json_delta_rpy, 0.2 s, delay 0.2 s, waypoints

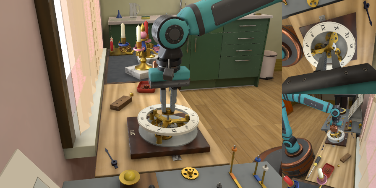R 638 263 100, 0 0 -100, 94 35 0, 16. Camera 548 897 417, 24 -89 -39, -97 -25 -3

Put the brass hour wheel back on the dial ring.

{"arm": {"position": {"x": 0.1, "y": 0.3, "z": -5.8}, "rotation": {"roll": 0.2, "pitch": 0.2, "yaw": 0.5}, "grip": 0.00}}
